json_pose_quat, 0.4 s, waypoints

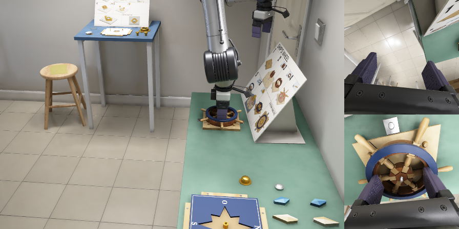R 134 -118 49, 0 0 -100, -3 -100 0, 83. L 320 240 279, 0 -1 -100, -56 -83 1, 94. Base. Camera 28 -1455 770, -6 87 -49, 100 7 0
{"right": {"position": [0.134, -0.118, 0.049], "rotation": [0.001, -1.000, 0.014, 0.001], "gripper": 0.083}, "left": {"position": [0.320, 0.240, 0.279], "rotation": [0.004, 0.956, -0.293, 0.000], "gripper": 0.094}, "base": [0.000, 0.000, 0.000]}

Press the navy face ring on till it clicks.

{"right": {"position": [0.134, -0.118, 0.052], "gripper": 0.085}}
